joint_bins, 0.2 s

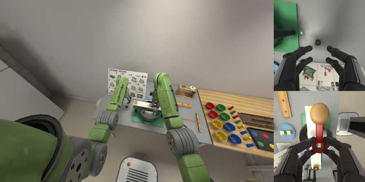R joints -20 -2 83 28 126 140 -34, 521 -34 231, 0 0 -100, -100 -1 0, 15, tips 19 -15 146, 18 16 146, -18 16 146, -18 -15 145. L joints 4 9 54 31 38 -115 -52, 584 238 98, 1 0 -100, -8 100 0, 38, tips 19 27 146, 18 -27 147, -18 -27 147, -18 27 146. Torso joints 827. Base. Camera 112 19 831, 64 14 -75, 22 -98 0

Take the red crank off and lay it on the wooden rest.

145 83 155 147 127 129 111 0 128 129 128 128 127 128 128 127 128 128 129 128 125 124 137 136 139 106 70 77 128 128 128 128 128 128 128 128 128 128 128 128 128 128 128 128
